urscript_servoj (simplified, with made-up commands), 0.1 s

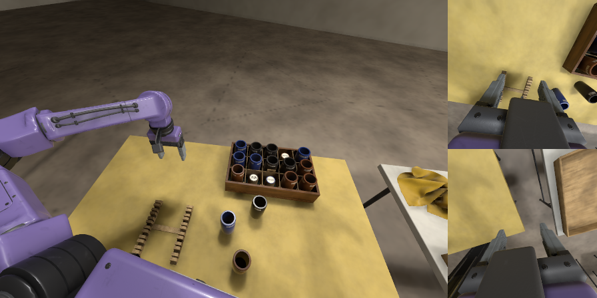R joints 121 114 75 119 -44 -135 56, 320 -522 238, 1 0 -100, -1 -100 0, 72. L joints 133 70 46 116 -48 -99 82, 442 320 222, -1 0 -100, 20 -98 0, 72. Torso joints 768. Base. Head 18 49. Camera 124 23 701, 63 20 -75, 30 -95 0
right: servoj([2.1082, 1.9885, 1.3011, 2.0684, -0.7762, -2.3577, 0.9807])
right: rq_move(59)
left: servoj([2.3276, 1.2246, 0.8083, 2.0292, -0.8360, -1.7326, 1.4302])
left: rq_move(61)
set_torso([0.768])
set_base([0.000, 0.000, 0.0000])
set_head([0.3067, 0.8501])

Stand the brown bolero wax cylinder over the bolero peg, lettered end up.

right: servoj([2.1544, 1.9012, 1.2221, 2.1451, -0.8116, -2.2490, 0.8635])
set_base([0.000, 0.000, 0.0004])
